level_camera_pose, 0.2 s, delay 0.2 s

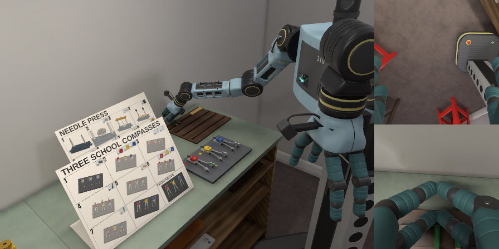R -135 767 1392, -47 80 36, 61 0 79, 0, tips 19 -6 131, 19 6 131, -19 6 131, -19 -6 131. L 208 346 387, 0 100 0, -17 0 99, 112, tips 19 66 131, 19 -66 131, -19 -66 131, -19 66 131. Base. Camera 814, -2 51 86, 100 5 0
R466692598453580536561500579000t500500500i500500500m500500500r500500500 L552586347500600500483500599112t500500500i500500500m500500500r500500500 B500500500

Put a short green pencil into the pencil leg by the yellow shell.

R467694597451579537561500580000t500503499i500494497m500494498r500506498
